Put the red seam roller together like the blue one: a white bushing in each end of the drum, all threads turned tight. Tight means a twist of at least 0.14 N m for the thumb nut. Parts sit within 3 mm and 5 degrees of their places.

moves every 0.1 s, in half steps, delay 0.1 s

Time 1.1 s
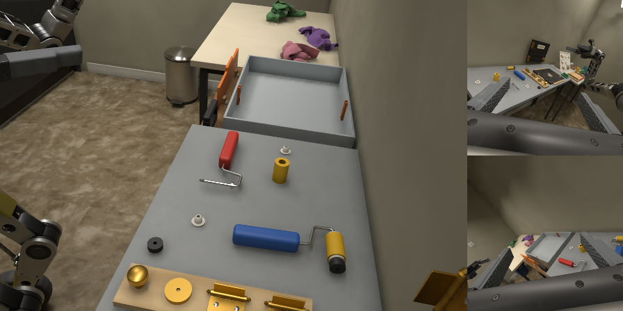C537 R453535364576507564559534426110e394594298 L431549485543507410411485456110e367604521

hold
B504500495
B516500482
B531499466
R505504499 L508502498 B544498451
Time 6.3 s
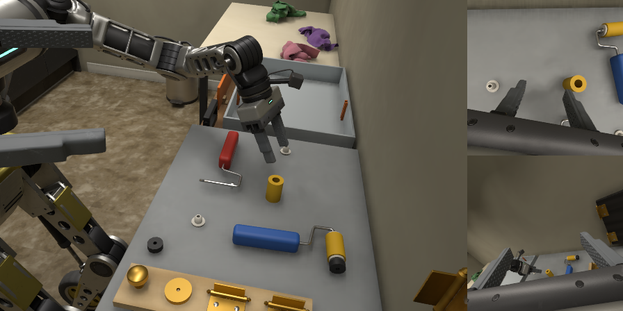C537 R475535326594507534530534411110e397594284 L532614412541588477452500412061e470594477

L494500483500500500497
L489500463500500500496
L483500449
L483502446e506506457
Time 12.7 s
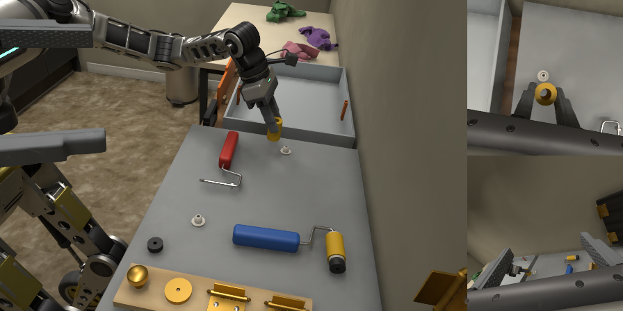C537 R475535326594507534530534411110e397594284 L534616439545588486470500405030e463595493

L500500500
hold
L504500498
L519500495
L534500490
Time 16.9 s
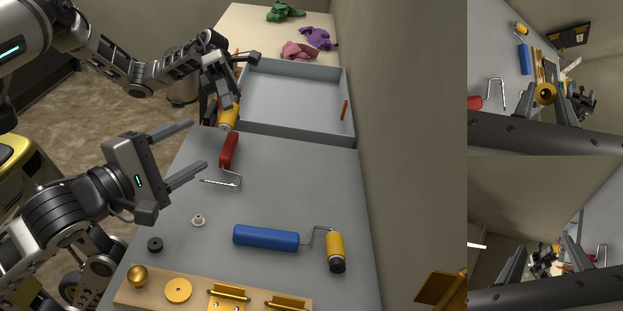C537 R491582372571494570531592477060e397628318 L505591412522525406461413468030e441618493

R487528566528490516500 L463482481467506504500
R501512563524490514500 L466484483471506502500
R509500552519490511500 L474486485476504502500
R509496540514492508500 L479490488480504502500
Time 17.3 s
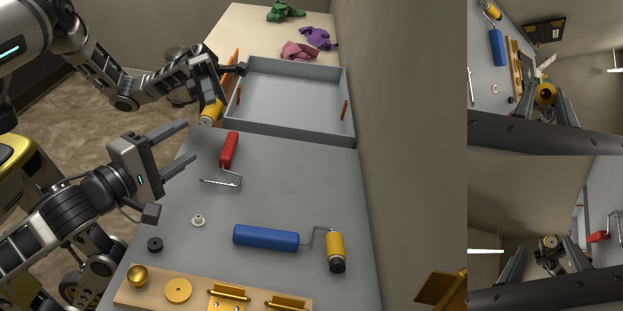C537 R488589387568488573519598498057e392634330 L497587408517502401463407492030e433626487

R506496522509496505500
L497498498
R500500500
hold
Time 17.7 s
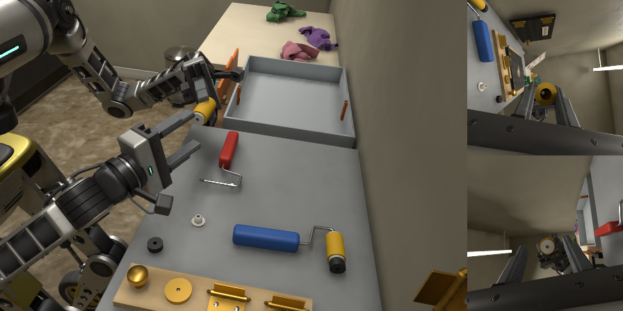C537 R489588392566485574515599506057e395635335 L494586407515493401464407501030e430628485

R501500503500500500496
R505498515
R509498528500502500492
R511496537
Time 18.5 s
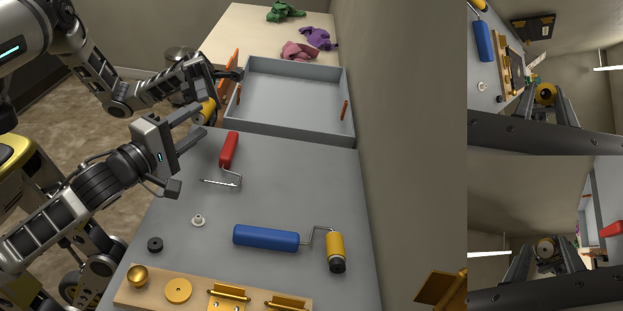C537 R492587401567484573516598507046e398635343 L494586407515494401464407501030e430628485

hold
R500500500
R501500498500500500460
R500500500500500500460
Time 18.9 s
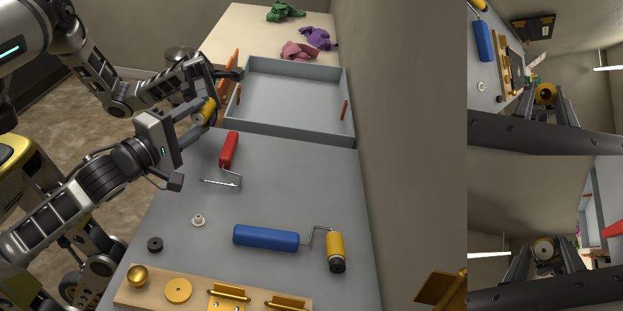C537 R493587404567485573516599506046e399635346 L494586407515494401464407501030e430628485

R500500500500500500460
hold
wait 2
L500500500500500500520
hold
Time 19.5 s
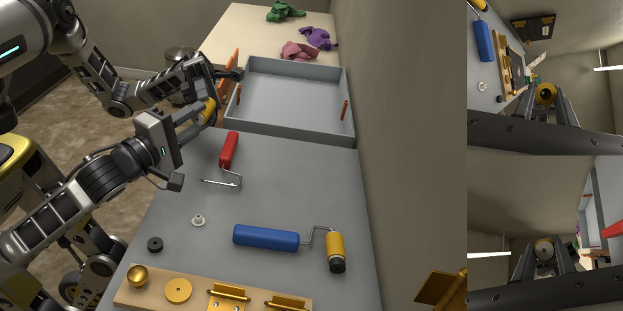C537 R493587404567484573516599506030e399635346 L494586407515494401464407500030e430628485

hold
hold
R499500495496498500500 L501500510501502498506
R494504483488498500500 L505498524506506494500
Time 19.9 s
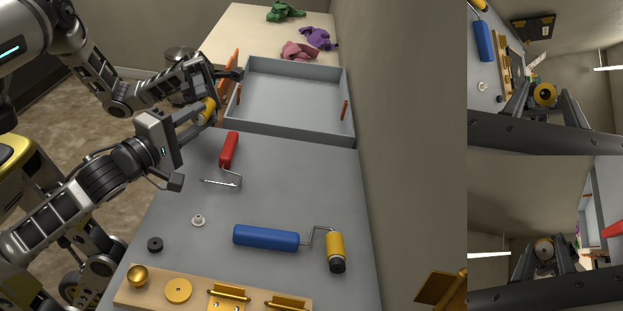C537 R493587404567485573516599506030e399635346 L494586407515494401464407500050e430628485

R493508475481496501500 L508500530511510488503
R493512475475494499500 L507504527516512484500
R494516478470492499500 L507510520518516481500
R493518480467492502500 L505514515519518479500
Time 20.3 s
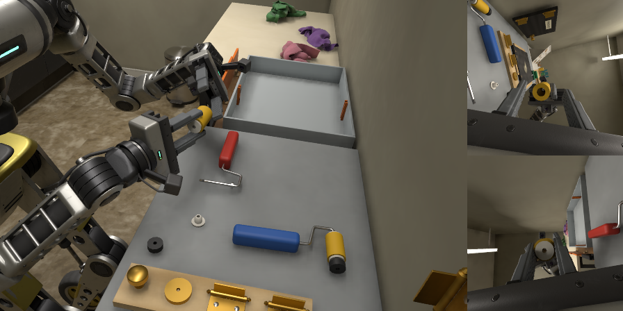C537 R491589399564497577516598491030e401634338 L496586413507502400455411495059e434625489

R495520481464492502500 L505516512522518478500
R494522483464492502500 L503518511522518478500
R494522483464490502500 L504518509522518478503
R495520481464490502500 L505518507523520476500
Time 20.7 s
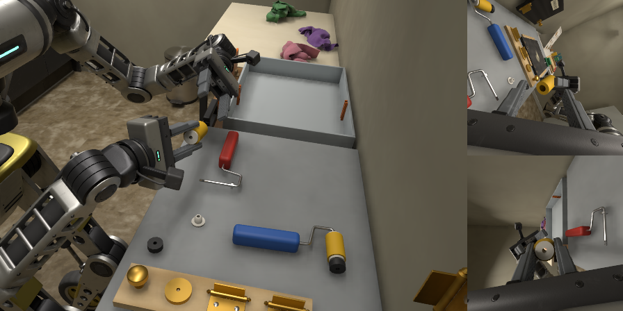C537 R490593395560516578515594469030e407630328 L496590415496515401442419490059e441619491

R495520481463490500500 L506518506525520477500
R495522481463490500500 L506518506522518478500
R495522481464492502500 L505518507522518478500
R495520481464492502500 L506520510522518478500
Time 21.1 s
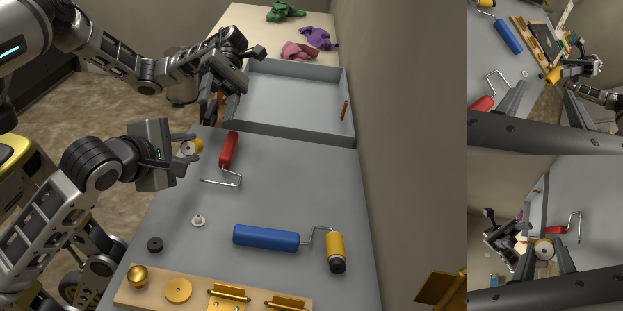C537 R489598391553540574518580443030e413623320 L498594417486535407425435487062e449613492

R496520479464492502500 L507520508522518478500
R495520476464490502500 L507518508523518476500
R495520476464490502500 L507518508523518476500
R494520478463492500500 L507518508522520478500
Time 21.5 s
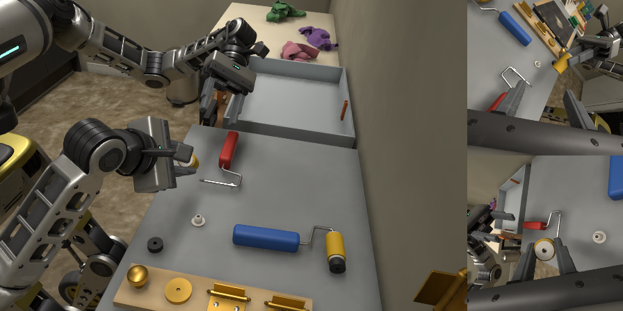C537 R488602386548560564521563425030e420616314 L499598419481553417414451489062e454607492

R494520478463492500500 L508518509522520478500e522480490
R495518476464490502500 L508518509523518476500e519478495
R495518476464490502500 L508518509523518476500e517470507
R495518476464492502500 L507518511522518478500e516468512
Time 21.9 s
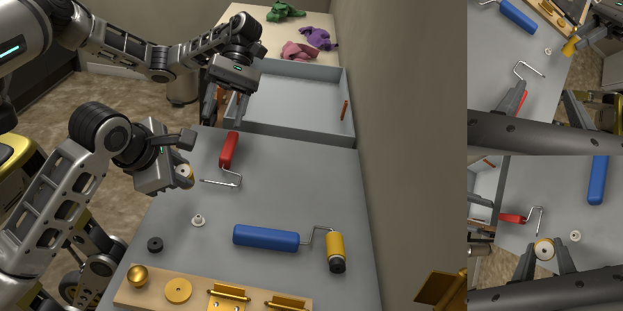C537 R487607381543576548526540412030e425610311 L501602420481569430405468495062e459603491

R495518476464492502500 L509520512522518478503e514472508
R498516476465492501500 L510520510522518478500e514470508
R497516477465492501500 L511520509522518478500e512470507
R496518479467492502500 L509524508522518478500
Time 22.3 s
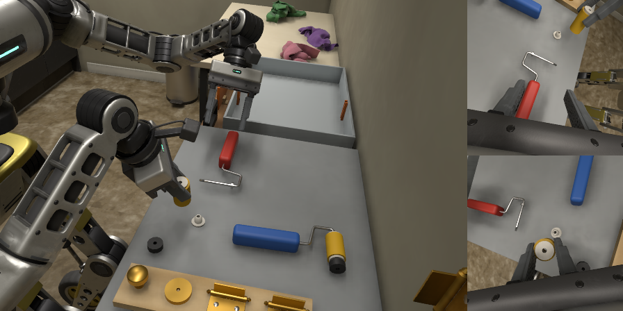C537 R486611376540587528532516406030e430604310 L503607423485582445401485505065e462596493

R497524482474494501500e511474488 L509528508522518478500
R498532487484496500500e501482482 L509532505519516479500
R500526493493498500500e495494488 L506536501513512485497
R499512497 L502544497
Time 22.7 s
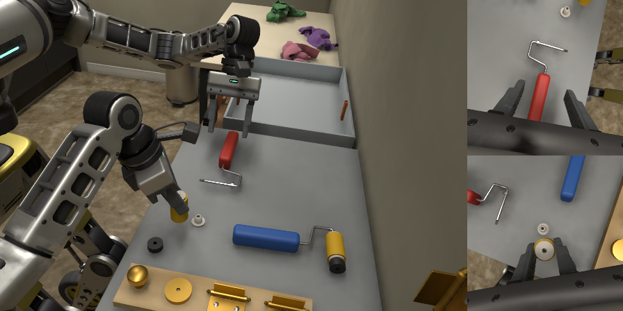C537 R485616372539591515535500406030e433599308 L505613424493591460401499516065e464593493

L500536493
R499500502 L499518495500500500500
hold
hold
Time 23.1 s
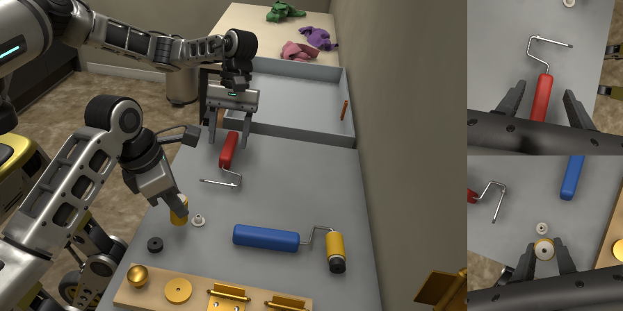C537 R485617372538591515536500407030e432599308 L505619423493592461402500518062e462596493

hold
hold
R500500500
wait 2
R518500508 L502510508500500500495
R536498518 L504524514502502501493
R538500522 L501532505
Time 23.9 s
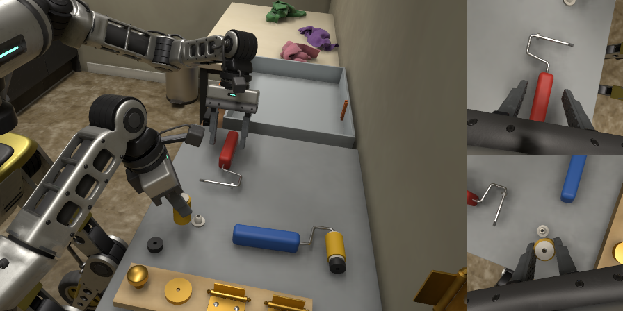C537 R488617373538591515536500407030e433599309 L505620424493592461402500518055e462596493

R532504516 L498536492500500500497
R520510509 L497536485
R510516506 L499532486
R503520502 L498520492
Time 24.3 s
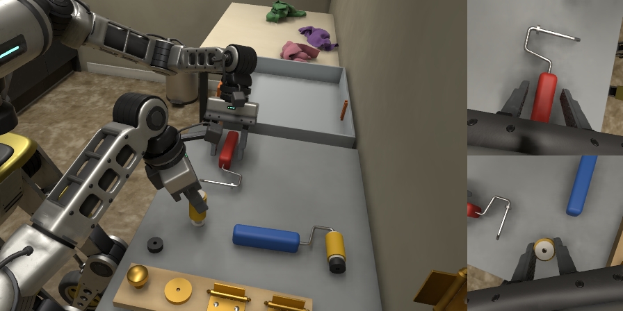C537 R494619377538591515536500407030e437598313 L505628423493592462402500518052e461598493

R500520500 L499508497501500498460
R498518499 L500500500501500498460
R498516499 L500500500500500500473
R500516500
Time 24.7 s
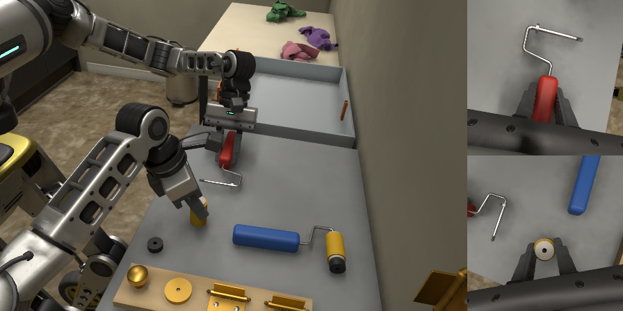C537 R494622377538591515536500407030e436600313 L505630422493592462402500518028e460599492

R501524498
R501532498
R499538497499500502500
L503500499
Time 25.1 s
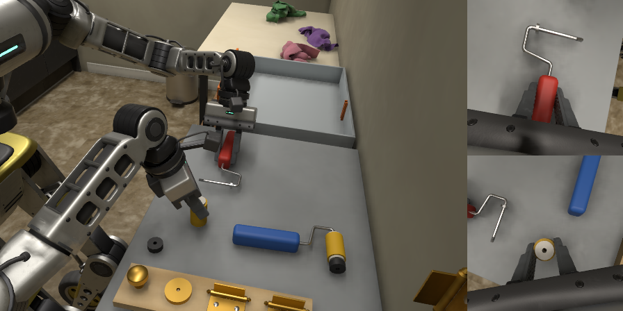C537 R494622377541590515536500407029e435600313 L504630422493592462402500518028e460599492

hold
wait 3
L505500499
hold
hold
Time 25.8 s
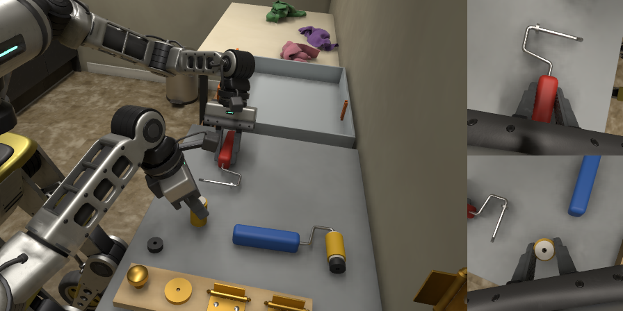C537 R494622377542590516536499407029e435601312 L505629422493592462402500518028e460599492

L504502500
hold
R499538497
R499542497
R499546497
R499548497
hold
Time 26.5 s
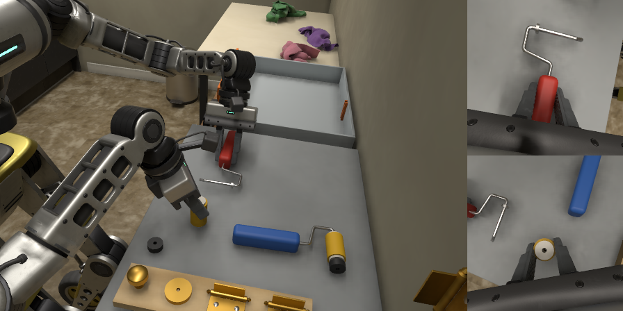C537 R494622377542589516536499407029e434601312 L505629422493592462402500518028e461599492

hold
R499526497 L503482499
R498504496 L502462497500498504500
R498474496496498507500 L496442491497496512500
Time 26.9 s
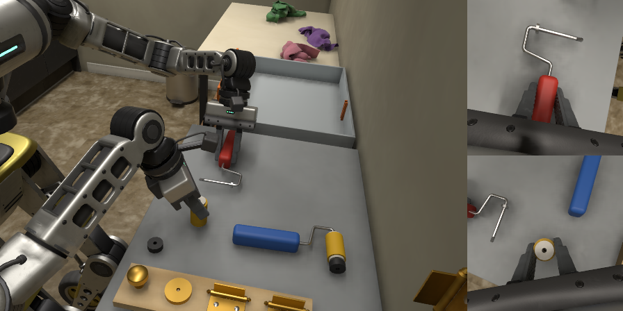C537 R494623377542589516536500407029e434601312 L505628422493592462402500518028e461599492

R498446496497496501500 L487434486493492519500
R495436497499490495500 L484442484492490526500
R493446496496484491500 L482458480492488530500e516478488
R493452492495478488500 L484470477491488532500e512482491
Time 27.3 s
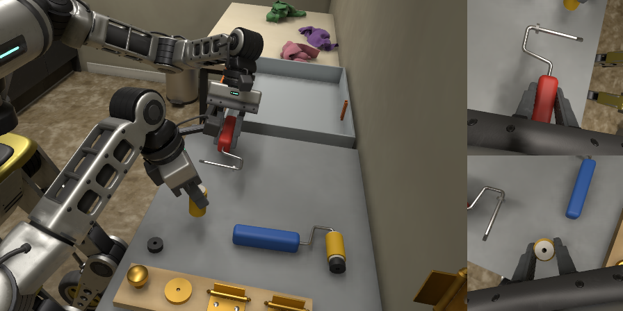C537 R493614376540590515540498408029e438596312 L503616419483589458402488513028e465595489

R490456490495474485500 L485478478491486532500e508486493
R490458490494470483500 L483486478491488532500e506490497
R490458490494470483500 L483488478489488531500
R488458489494470483500 L483490478489486531500
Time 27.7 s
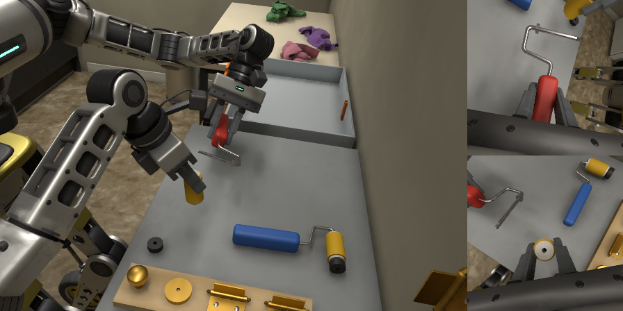C537 R491604374547586520556489418029e436592307 L499610414467580450406465506028e467591487

R488458489494470483500 L484492477491486532500
R488458489494468483500 L485492478491488532500
R489458491494468483500 L487492479491488532500
R489458491494470483500 L485492478491488532500
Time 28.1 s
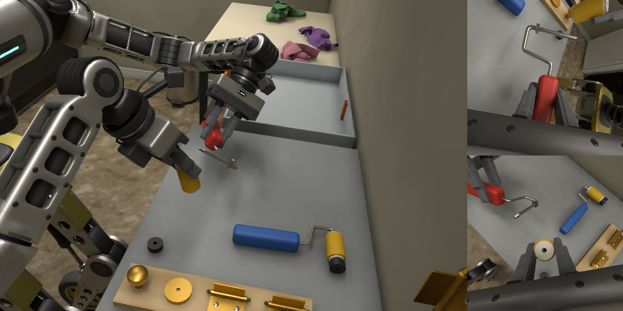C537 R489594372552581527571477433029e433588301 L496608410455567441417444500028e467594485

R489460491494470483500 L485492478489486531500
R489460491494470483500 L485492478489486531500
R490462494493472484500 L487492479491488532500
R492470498495476485500 L489492480493488528500
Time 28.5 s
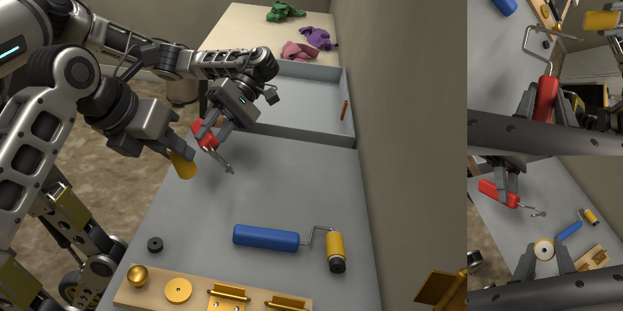C537 R487586370555576535579466450029e430584297 L493607405448552432431428497028e465598484

R498478503495480488500 L489492482493490524500
R508492514497488494500 L492494486493492519500
R514504524499494497500 L494496490495494516500
R511508518 L498498496497496510500
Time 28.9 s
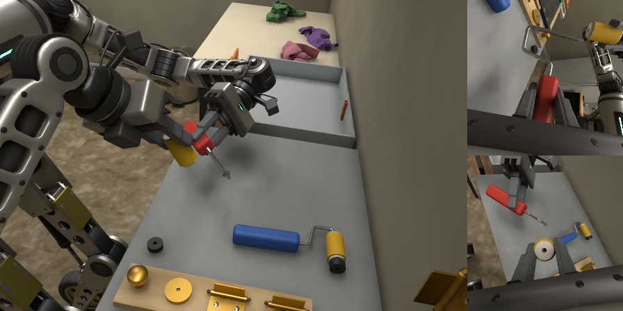C537 R486580370556572541583456465029e429583296 L490605401445538426447415497028e464602483

hold
R500500500
L500500500
hold
hold
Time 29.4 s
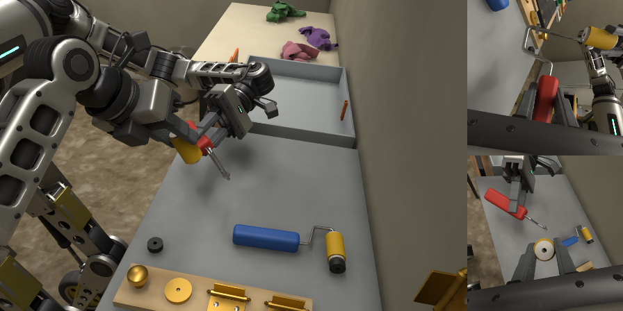C537 R487581373556572542583455466029e431583297 L490604400445533424452412497028e463603483

L498500499
L496500500
hold
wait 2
R503498518503498499500
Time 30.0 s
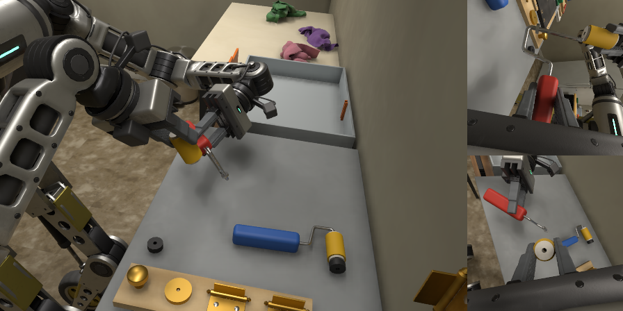C537 R487581373556572542583455466029e431583297 L489604400445533424452412497028e463603483

R508496535504498498500
R511496541504498498500
R509498536505498499500
R507502525504498498500
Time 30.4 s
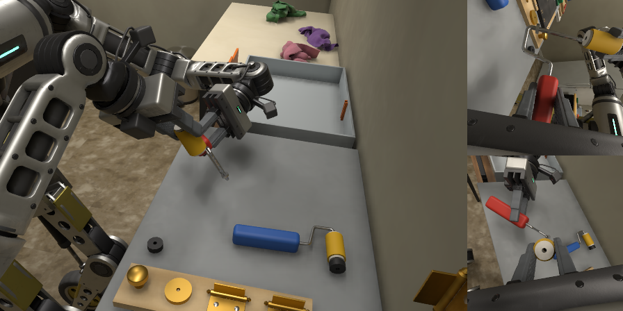C537 R489581379556570544583455467029e434584301 L489604400445533424452412497028e463603483

R506506513
R506508506
R506508501
R504508500
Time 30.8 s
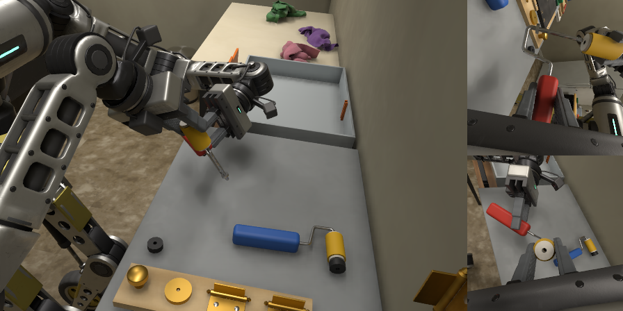C537 R490582383556569546583455467029e436585303 L489604400445533424452412497028e463603483

R504510500
R504510500502500501500
R504510500
R505510503
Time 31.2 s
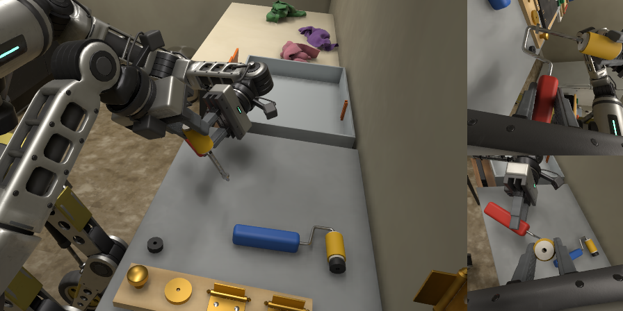C537 R491583383556569546583455467029e435586303 L489605400445534424452412496028e463603483

R507512504
R504512500
R500512496
R504510498
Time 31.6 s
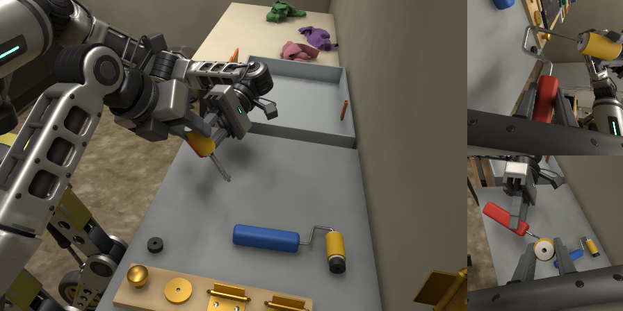C537 R492584383556569546583455466029e435586303 L490606401446535424453412494028e463603484

R507508500
R505508503
R501510503
R500510500
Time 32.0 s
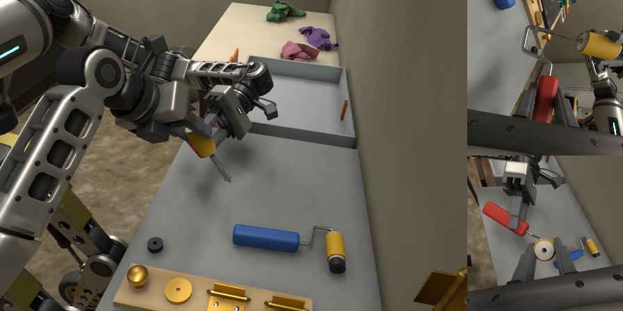C537 R492585383556568547583455466029e435587303 L490606401446535423453412493028e463603484

R505510496
R507510500
R505510503
R504512505
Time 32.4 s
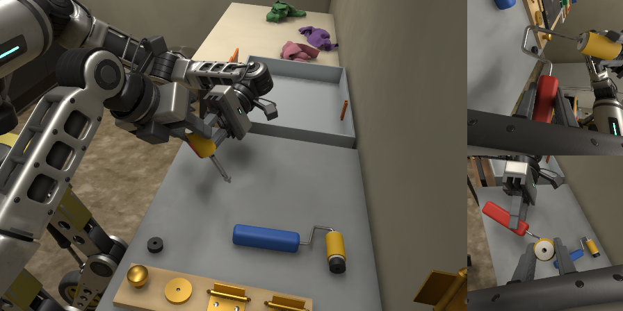C537 R492585382556568547583455467029e435587303 L490606401446535424453412493028e463602484

R504514500
hold
hold
hold
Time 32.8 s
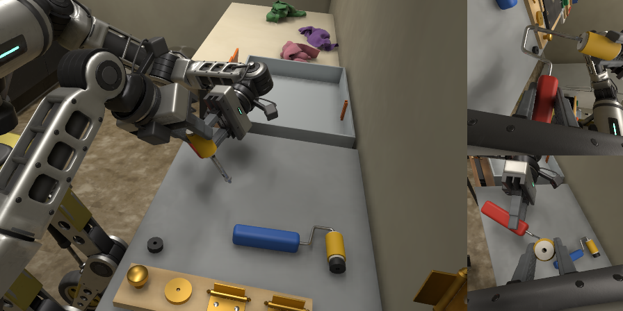C537 R493585383556568547583455466029e435587303 L490606401446535423454412492028e463602484

R494496499
R487482499
R488484500
hold
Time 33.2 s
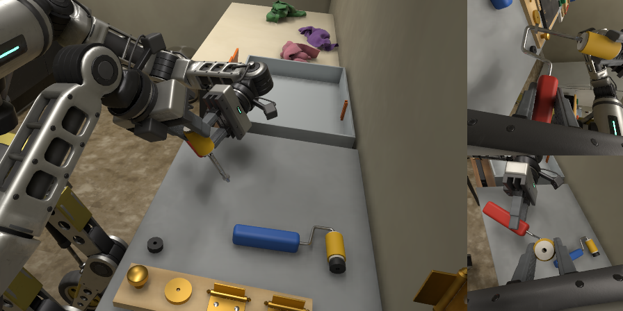C537 R491583382556569546583455466029e435586303 L489605400445534424452412496028e463603483

R501498503
R502500504
R501502503
R498504499
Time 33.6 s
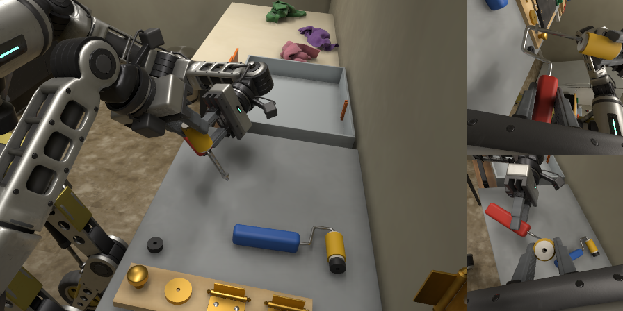C537 R491583383556569546583455466029e436585303 L489604400444533424452412497028e463603483

R498502496
R499502495
R500500496
R502500497
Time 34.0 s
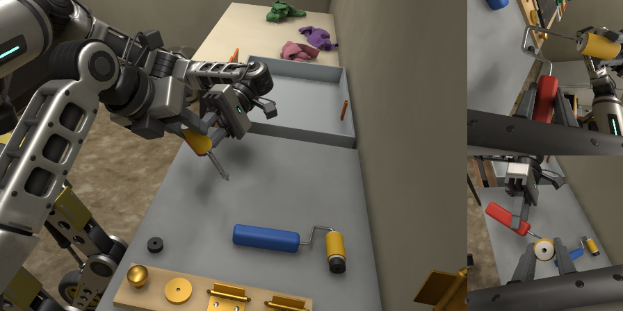C537 R491583382556569546583455466029e435586303 L489605400445533424452412497028e463603483

R504498498
R504498500
R503498502
R502500504
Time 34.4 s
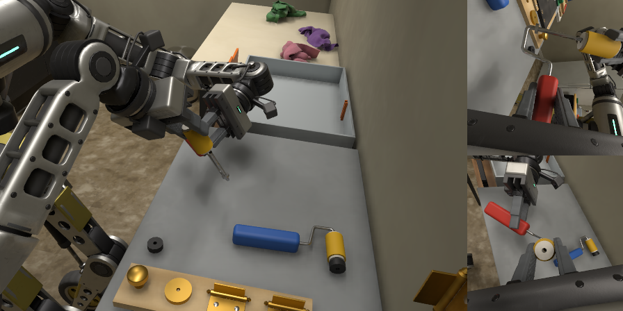C537 R491583382556569546583455466029e435585303 L489604400445533424452412497028e463603483

R500502504
hold
R496504502
hold
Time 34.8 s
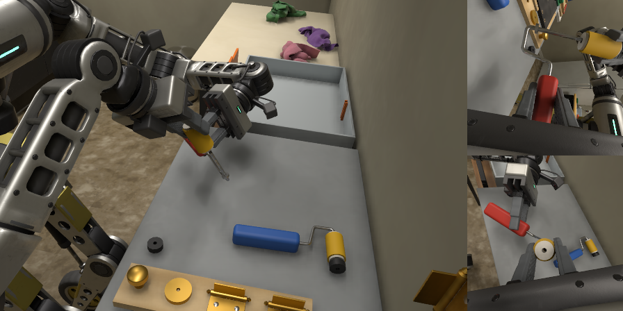C537 R491583383556569546583455466029e436585303 L489605400445533424452412497028e463603483

R500508500
R504510500
R507514500
R510514499
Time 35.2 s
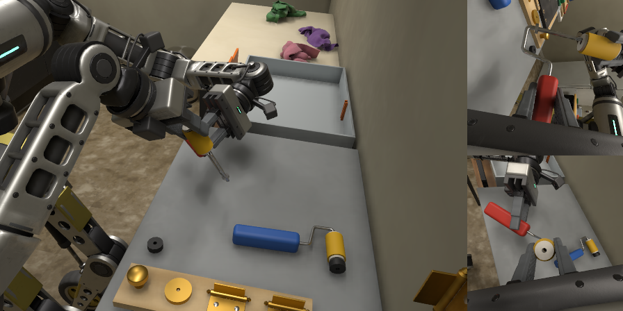C537 R491584383556569546583455466029e435586303 L489605400445534424452412495028e463603483

R510516499
R510518499
hold
hold
